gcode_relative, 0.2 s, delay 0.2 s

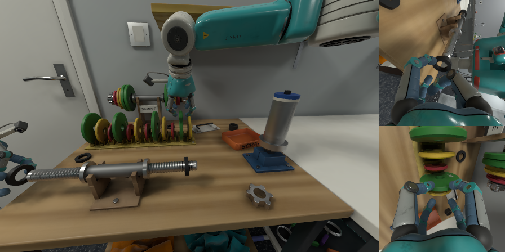R 577 -97 130, 42 -7 -90, 51 -80 30, 41, tips 0 -27 123, 27 0 123, 0 28 123, -28 0 123. L 444 275 63, -38 -84 -39, 36 -52 77, 2, tips 0 -23 85, 23 0 123, 0 -38 123, -20 0 122. Base. Head -14 24. Camera 167 -23 253, 89 -22 -40, -25 -97 0

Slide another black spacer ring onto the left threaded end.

T1 G91 G1 X1.7 Y-0.2 Z-3.8
T2 G91 G1 X-1.4 Y-3.4 Z0.2 A-2.2 B0.1 C1.7 S1.6
